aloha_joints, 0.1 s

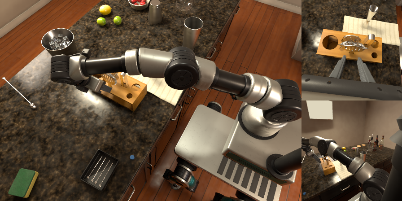R joints -22 66 15 34 -36 94 -59, 643 184 1061, 0 -44 -90, -100 0 0, 42. Torso joints 278. Camera 219 500 1782, 26 -43 -86, -86 -51 0
[-0.378, 1.145, 0.256, 0.599, -0.626, 1.648, -1.028, 0.32, 0.278]

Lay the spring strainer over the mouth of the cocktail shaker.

[-0.347, 1.125, 0.254, 0.685, -0.625, 1.584, -1.016, 0.32, 0.278]
